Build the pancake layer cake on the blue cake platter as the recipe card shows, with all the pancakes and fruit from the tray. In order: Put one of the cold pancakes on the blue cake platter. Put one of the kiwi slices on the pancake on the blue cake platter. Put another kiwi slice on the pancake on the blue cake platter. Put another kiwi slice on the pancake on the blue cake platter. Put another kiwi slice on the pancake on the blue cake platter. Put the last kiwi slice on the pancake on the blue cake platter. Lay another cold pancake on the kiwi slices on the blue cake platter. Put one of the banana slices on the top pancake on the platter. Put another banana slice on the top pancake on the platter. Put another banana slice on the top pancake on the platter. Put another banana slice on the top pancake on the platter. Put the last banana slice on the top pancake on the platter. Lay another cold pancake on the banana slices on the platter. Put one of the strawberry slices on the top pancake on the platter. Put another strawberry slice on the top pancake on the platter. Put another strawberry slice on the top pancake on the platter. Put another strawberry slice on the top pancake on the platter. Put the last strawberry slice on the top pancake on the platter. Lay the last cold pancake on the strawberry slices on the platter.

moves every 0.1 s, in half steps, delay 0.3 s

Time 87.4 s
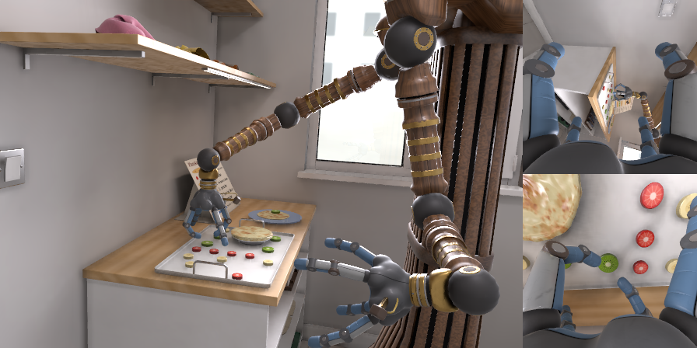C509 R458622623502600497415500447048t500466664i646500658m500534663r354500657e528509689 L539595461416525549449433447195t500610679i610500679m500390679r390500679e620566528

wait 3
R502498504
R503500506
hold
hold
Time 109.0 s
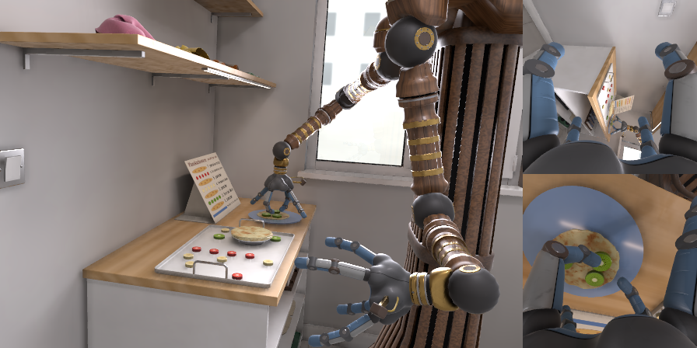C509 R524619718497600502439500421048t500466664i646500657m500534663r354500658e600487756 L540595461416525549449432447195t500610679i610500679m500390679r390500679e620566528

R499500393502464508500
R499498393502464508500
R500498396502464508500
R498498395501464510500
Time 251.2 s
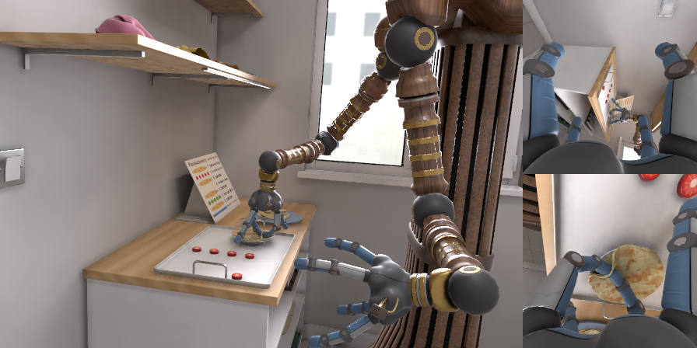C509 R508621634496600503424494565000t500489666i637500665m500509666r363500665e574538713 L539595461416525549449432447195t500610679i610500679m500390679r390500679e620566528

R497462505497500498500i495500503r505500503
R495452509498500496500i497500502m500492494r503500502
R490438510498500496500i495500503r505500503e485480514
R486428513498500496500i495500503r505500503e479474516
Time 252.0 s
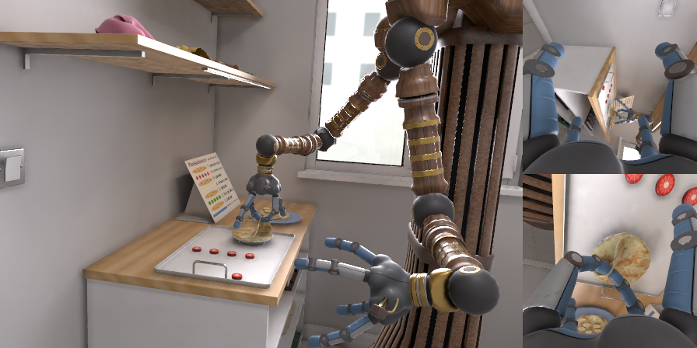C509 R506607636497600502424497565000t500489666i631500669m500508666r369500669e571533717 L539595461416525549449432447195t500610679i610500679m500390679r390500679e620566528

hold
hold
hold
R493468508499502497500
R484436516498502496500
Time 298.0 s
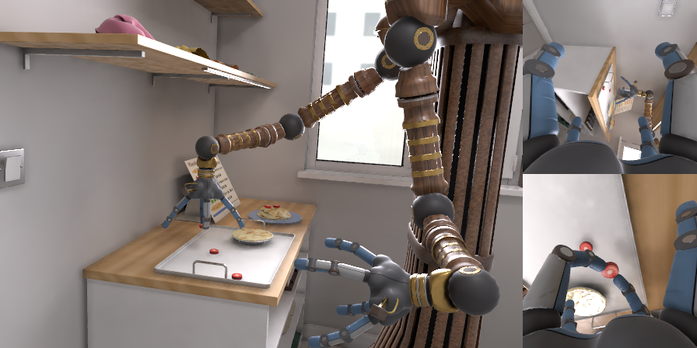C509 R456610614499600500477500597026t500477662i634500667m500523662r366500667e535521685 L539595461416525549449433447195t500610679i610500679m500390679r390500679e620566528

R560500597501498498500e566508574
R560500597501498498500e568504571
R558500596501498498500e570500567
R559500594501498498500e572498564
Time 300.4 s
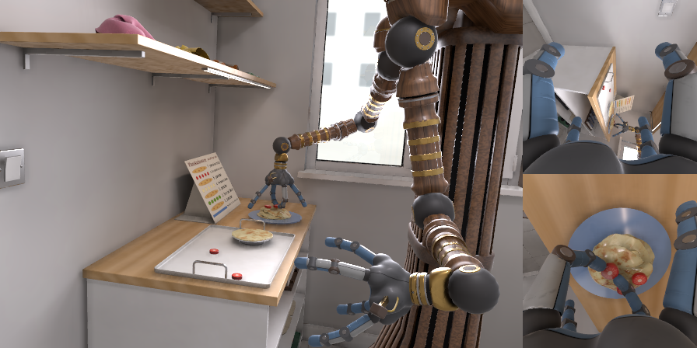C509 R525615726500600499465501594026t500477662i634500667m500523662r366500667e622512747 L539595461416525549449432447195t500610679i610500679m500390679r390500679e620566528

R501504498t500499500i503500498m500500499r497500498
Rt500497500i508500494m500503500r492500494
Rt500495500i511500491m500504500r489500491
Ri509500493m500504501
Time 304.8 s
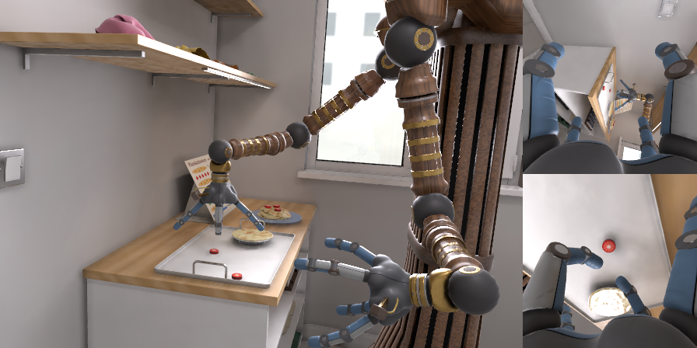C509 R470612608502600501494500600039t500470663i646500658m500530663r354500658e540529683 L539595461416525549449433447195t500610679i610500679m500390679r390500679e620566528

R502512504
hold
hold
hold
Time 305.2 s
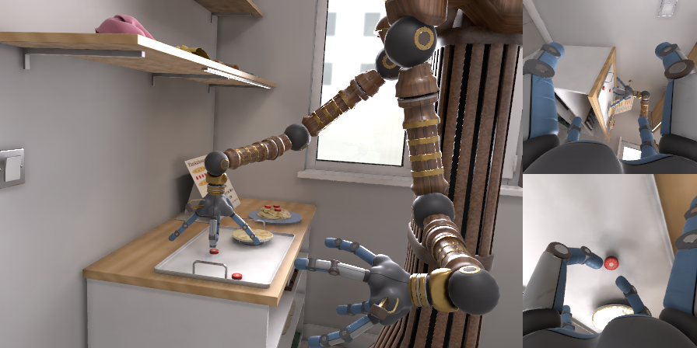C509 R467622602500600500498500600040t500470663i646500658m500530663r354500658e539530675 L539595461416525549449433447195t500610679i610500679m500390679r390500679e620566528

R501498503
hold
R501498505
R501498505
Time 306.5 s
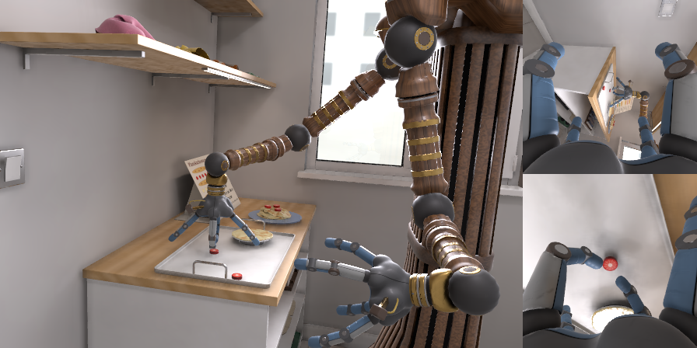C509 R466623603500600500499500600040t500470663i646500658m500530663r354500658e539531675 L539595461416525549449433447195t500610679i610500679m500390679r390500679e620566528

R503512502
R503506502
hold
R502502501t500502500m500498500
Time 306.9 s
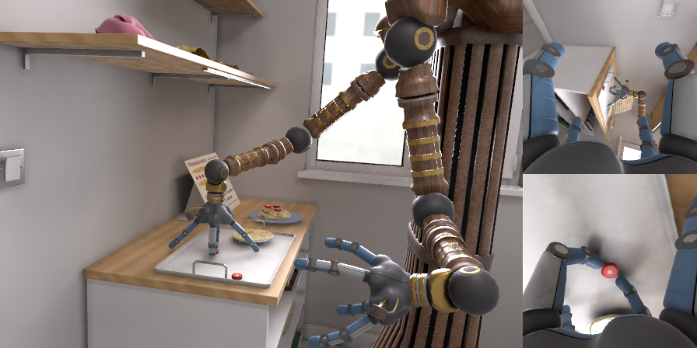C509 R466629603500600500499500600040t500470663i646500658m500530663r354500658e540533673 L539595461416525549449433447195t500610679i610500679m500390679r390500679e620566528

Rt500505500m500495500
hold
Rt500504500m500495500
Rt500504500m500495500
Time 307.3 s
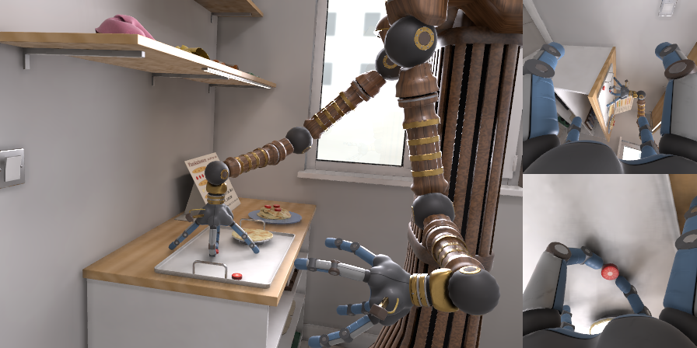C509 R467630603500600500499500600038t500471662i646500658m500529663r354500658e540533672 L539595461416525549449433447195t500610679i610500679m500390679r390500679e620566528

Rt500499500m500499500
Rt500501500i497500502m500498499r503500503
Ri496500504m500498499r505500504
Ri496500504r506500505
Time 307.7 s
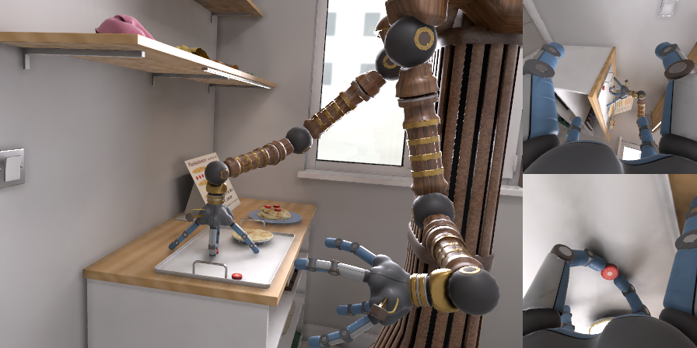C509 R466630603500600500499500600028t500476662i646500658m500524663r354500658e540533672 L539595461416525549449433447195t500610679i610500679m500390679r390500679e620566528

Rt500501500i493500505r506500505
R503500502i497500503m500498499r505500504
R503496502r505500504
R502492501
R502486501r504500503e493492505
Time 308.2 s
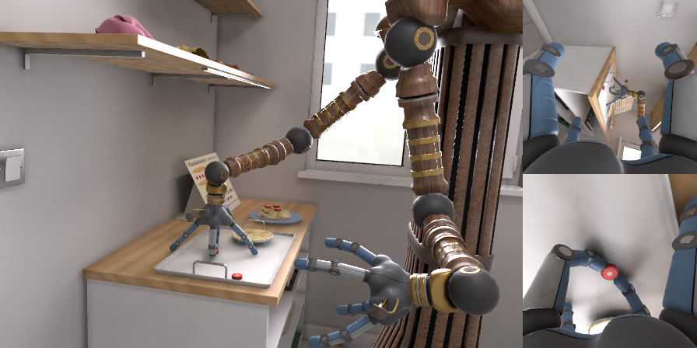C509 R466630603500600500499500600028t500476662i640500663m500524662r360500662e540533672 L539595461416525549449433447195t500610679i610500679m500390679r390500679e620566528

R502482501
R502474504
R502464501
R502456501
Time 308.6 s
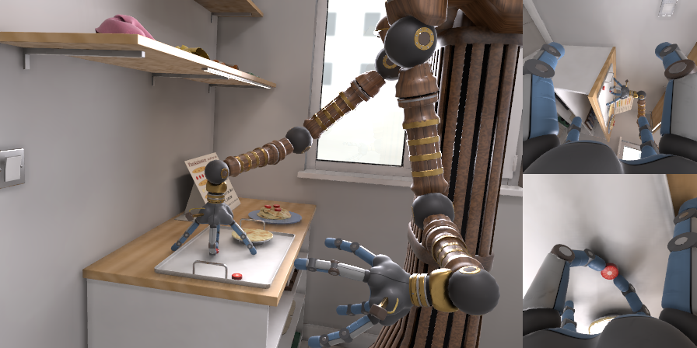C509 R467628603500600500499500600028t500476663i637500665m500524662r364500666e540533673 L539595461416525549449433447195t500610679i610500679m500390679r390500679e620566528

R502452501
R501458503e490484510
R502466501e489484507
R503478499
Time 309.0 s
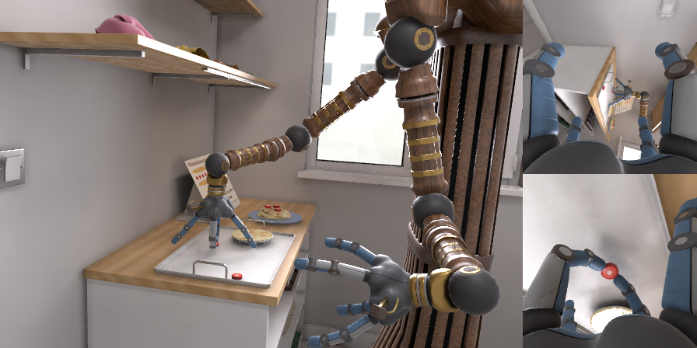C509 R467621603500600500499500600028t500476663i637500665m500524662r365500666e540531676 L539595461416525549449433447195t500610679i610500679m500390679r390500679e620566528

R502486501
hold
hold
hold
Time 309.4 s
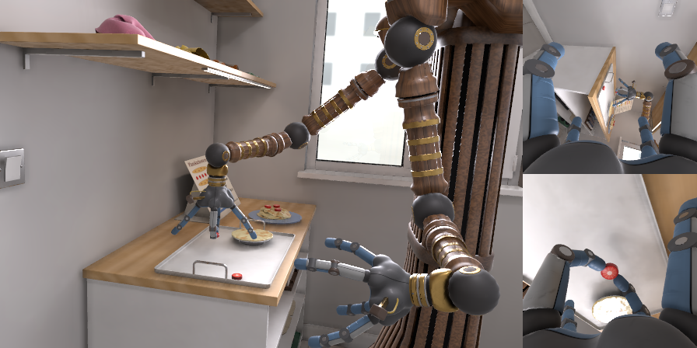C509 R466614603500600500499500600028t500476663i637500665m500524662r365500666e538529678 L539595461416525549449433447195t500610679i610500679m500390679r390500679e620566528

hold
hold
R504498500
hold
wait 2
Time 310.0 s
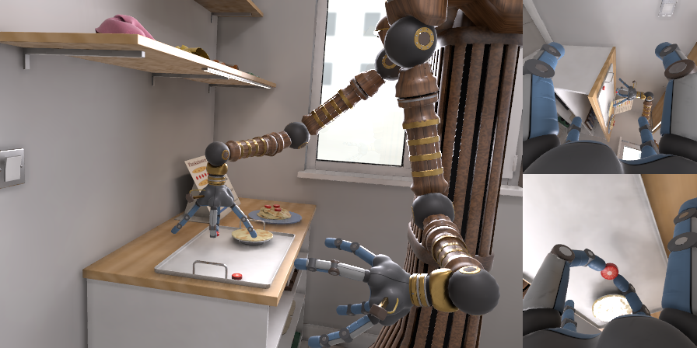C509 R466613603500600500499500600028t500476663i637500665m500524662r365500666e538529678 L539595461416525549449433447195t500610679i610500679m500390679r390500679e620566528

R507488511500492500500
R516478525500484500500
R525480549500478500500
R535488571500472500500e530498568
R543494587500470500500e539498580
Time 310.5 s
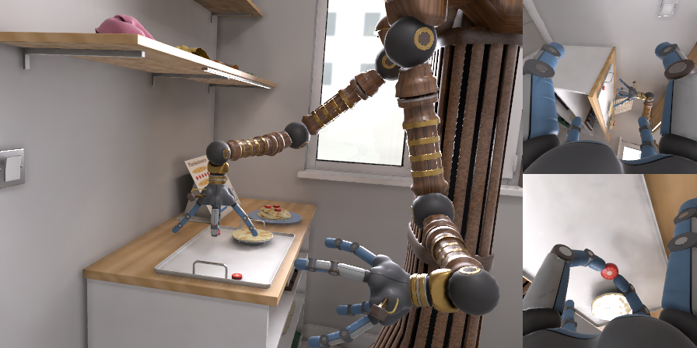C509 R468612605500600500495500600028t500476663i637500665m500524662r365500666e538529679 L539595461416525549449433447195t500610679i610500679m500390679r390500679e620566528

R547498596499470497500e547498582
R548500597499470497500e553496581
R548498597501472498500e554490579
R551500596501472498500e555486577
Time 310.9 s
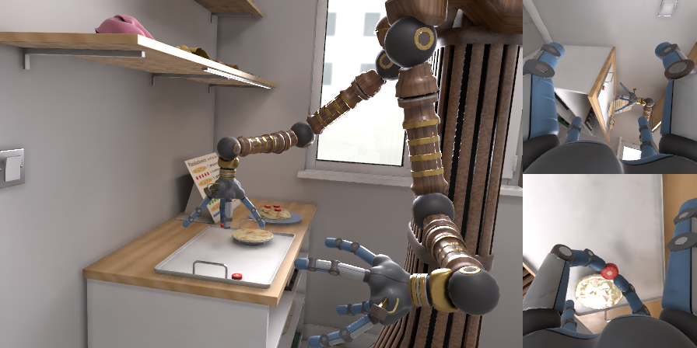C509 R475610620499600500474500597028t500476663i637500665m500523662r365500666e545529693 L539595461416525549449433447195t500610679i610500679m500390679r390500679e620566528

R548500597501470498500e556482576
R547500598501470498500e555478573
R548500597501472498500e556472571
R548498597501472498500e558468568
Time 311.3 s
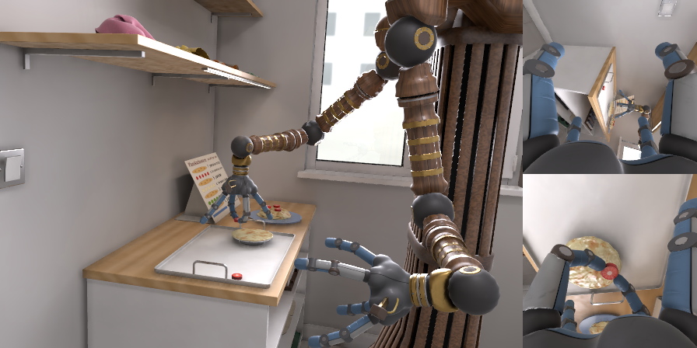C509 R484610638499600500456500590028t500476663i637500665m500523662r365500666e558527712 L539595461416525549449433447195t500610679i610500679m500390679r390500679e620566528

R548498597499470497500e558466563
R548500597499470497500e560464560
R548498597501472498500e560460557
R548498594501472498500e560456553
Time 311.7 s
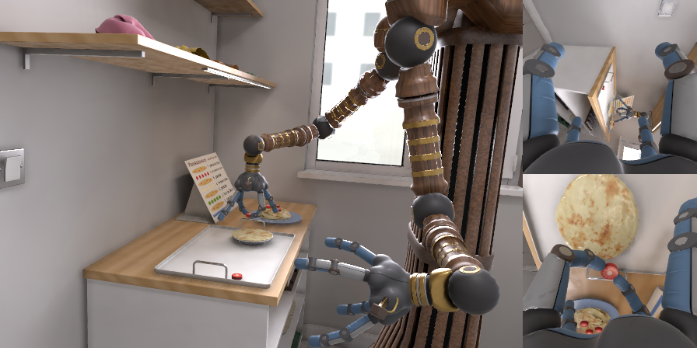C509 R496610662499600500435499576028t500476663i637500665m500523662r365500666e572522728 L539595461416525549449432447195t500610679i610500679m500390679r390500679e620566528

R548498594501472498500e560456548
R548498594501472498500e559454545
R548498594501470498500e560454541
R548498594500470500500e560452536
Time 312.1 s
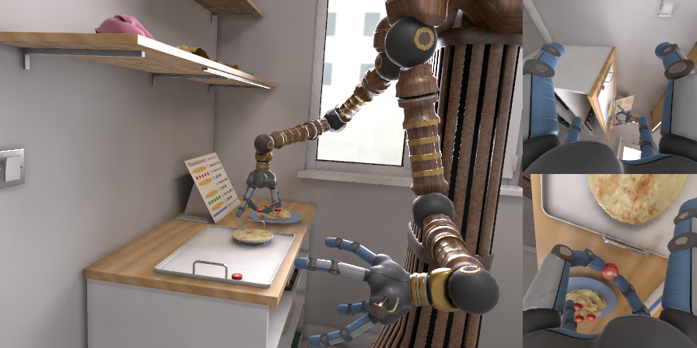C509 R506610683499600500419500559028t500476663i637500665m500523662r365500666e586513741 L539595461416525549449432447195t500610679i610500679m500390679r390500679e620566528

R549500595500472500500e559452534
R549498595501472498500e555452529
R548498594501472498500e552452525
R546500593501472498500e553456521
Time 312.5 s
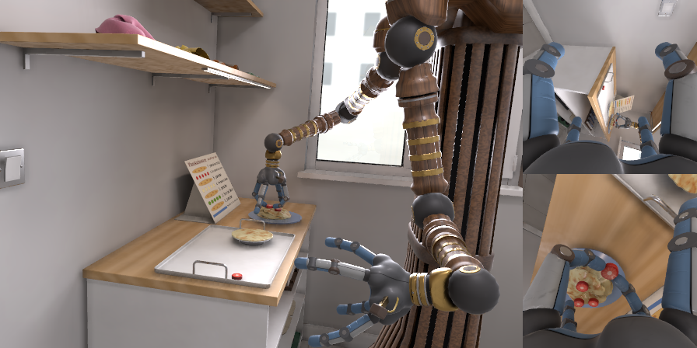C509 R515610701500600500409500542028t500476663i637500665m500523662r365500666e600503750 L539595461416525549449432447195t500610679i610500679m500390679r390500679e620566528

R546504589501470498500e544462516
R537512572500470500500e531472511
R526522552500472500500e518484505
R514522524500476500500
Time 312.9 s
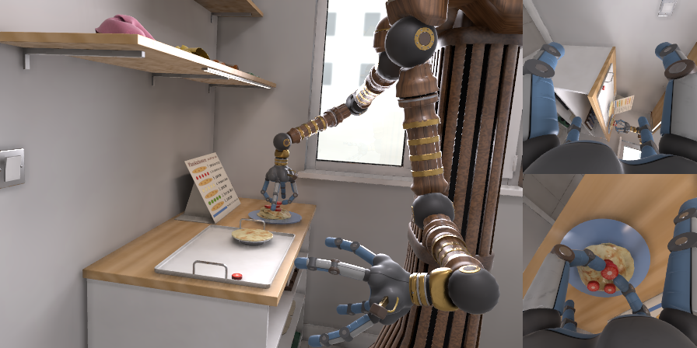C509 R527610724500600500402500518028t500476663i637500665m500523662r365500666e613493755 L539595461416525549449432447195t500610679i610500679m500390679r390500679e620566528

R507518508502482501500
R503516499502490501500
R501514498
R502510497
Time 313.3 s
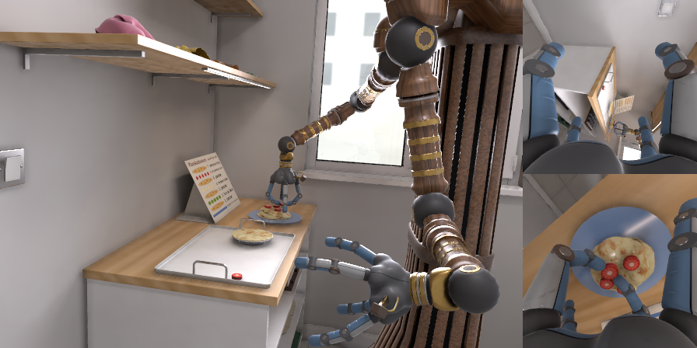C509 R532615734500600499400500498028t500476663i637500665m500523662r365500666e617489757 L540595461416525549449432447195t500610679i610500679m500390679r390500679e620566528

R502508497
Rt500500499i504500497m500499500r498500498
R501500498t500498500i505500496m500502500r492500494
Rt500496501i508500493m500504501r489500492
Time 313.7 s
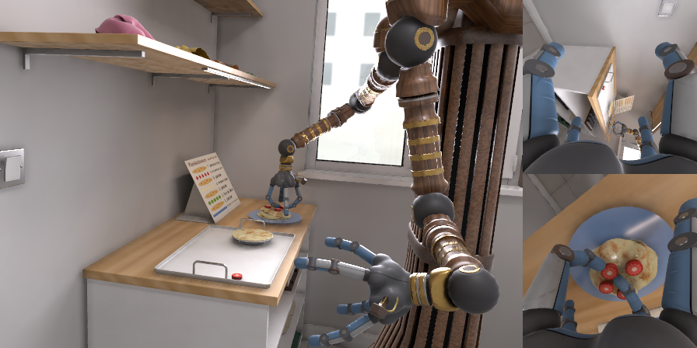C509 R532618734500600500400500495028t500476663i637500665m500523662r365500666e617491756 L539595461416525549449432447195t500610679i610500679m500390679r390500679e620566528

Rt500497501m500504501r491500493
hold
hold
Rr498500498
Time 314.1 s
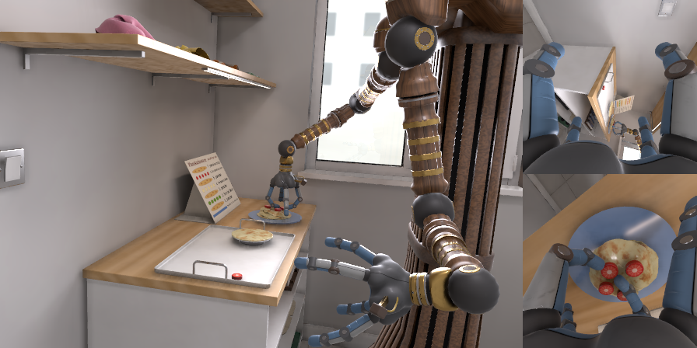C509 R532619734500600500400500495033t500473663i643500660m500526663r356500659e617491756 L539595461416525549449432447195t500610679i610500679m500390679r390500679e620566528

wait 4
R500498496
hold
R500498496
hold
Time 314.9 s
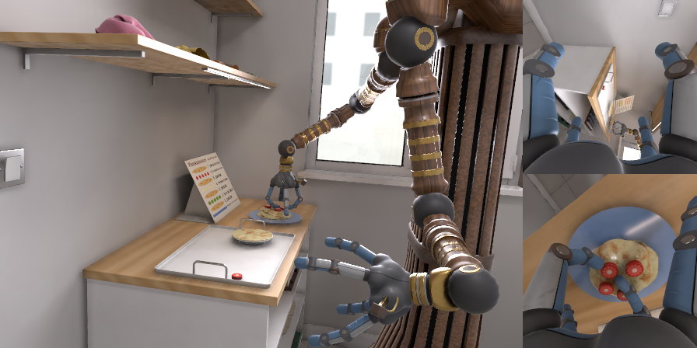C509 R532619734500600500400500495036t500472663i644500659m500528663r356500659e617491756 L539595461416525549449432447195t500610679i610500679m500390679r390500679e620566528

hold
R502486497t500498500m500502500
R501474494
R497462477500502500500
R490458453e485482505
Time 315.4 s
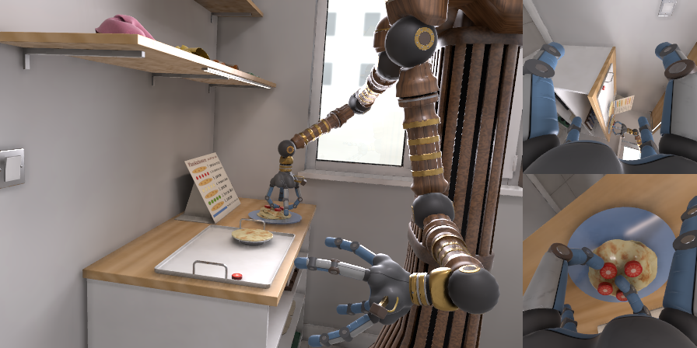C509 R532618734500600500400500495036t500472663i644500659m500528663r356500660e617491756 L539595461416525549449432447195t500610679i610500679m500390679r390500679e620566528

R484468424501502498500e468496500
R479482400e456516493
R476494389500502500500e451532486
R477498388e445534483
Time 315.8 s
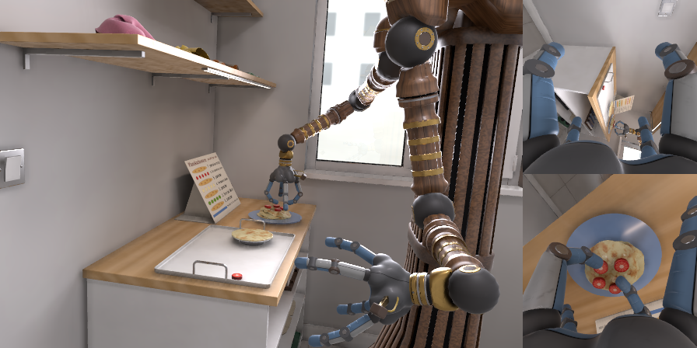C509 R530611727500600500400500496039t500470663i644500659m500529663r356500660e616488757 L540595461416525549449432447195t500610679i610500679m500390679r390500679e620566528

R477498388500502500500e441538478
R478498389500502500500e439540474
R478498389e436540470
R477498388500502500500e435544465
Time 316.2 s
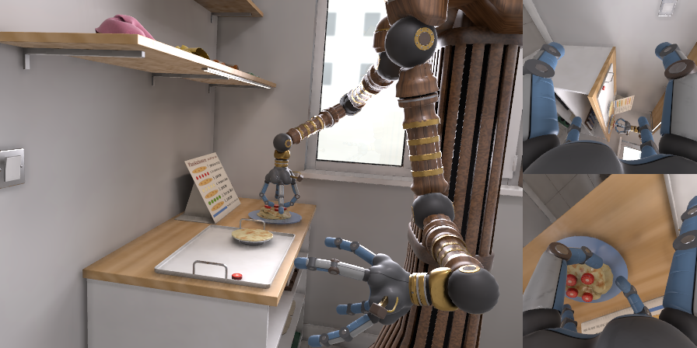C509 R525610704500600500400500498039t500470663i644500659m500529663r356500660e606493754 L539595461416525549449432447195t500610679i610500679m500390679r390500679e620566528

R476498389e431542460
R477500390499502502500e431540456
R476500389499502502500e431540451
R478498389e431542444
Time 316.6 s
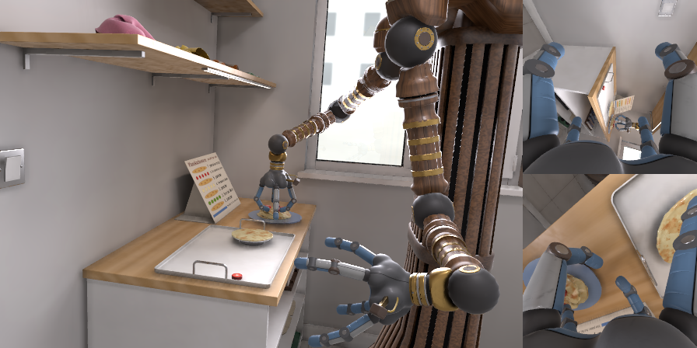C509 R520609682500600501400500499039t500470663i644500659m500529663r356500660e592503748 L539595461416525549449432447195t500610679i610500679m500390679r390500679e620566528

R477498390500502500500e431540440
R477500390e431538435
R477500390e434536430
R477498390499502502500e436534427
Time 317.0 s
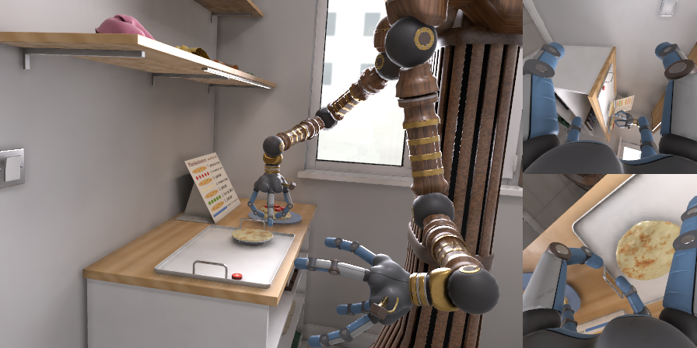C509 R514609655500600500400500501039t500470663i644500659m500529663r356500660e576511737 L539595461416525549449432447195t500610679i610500679m500390679r390500679e620566528

R477498390e438530423
R477498390499502502500e440526420
R477498390e443522414
R476500392e445520411
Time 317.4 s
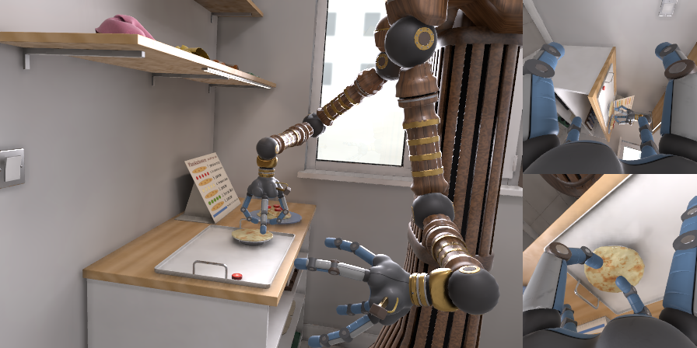C509 R509610634501600501400501503039t500470663i644500659m500529663r356500660e561519722 L539595461416525549449432447195t500610679i610500679m500390679r390500679e620566528

R477500390499502502500e448516410
R476498392e451510408
R478498393e455506405
R478498393497502501500e458502404
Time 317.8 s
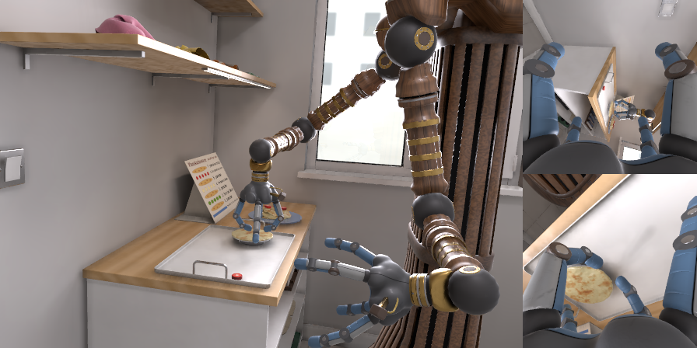C509 R503610607501600501400501504039t500470663i644500659m500529663r356500660e547524703 L539595461416525549449433447195t500610679i610500679m500390679r390500679e620566528

R476498392e462498402
R476498392498502503500e465494400
R476498392e469490397
R476502397498502503500e474486396
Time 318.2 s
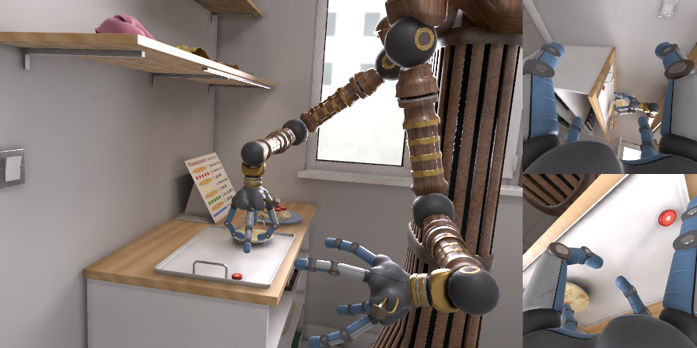C509 R497610583502600501400502506039t500470663i644500659m500529663r356500660e537526681 L539595461416525549449433447195t500610679i610500679m500390679r390500679e620566528

R478520409e485490402
R483540426e496498415
R490548457496502502500
R496546484
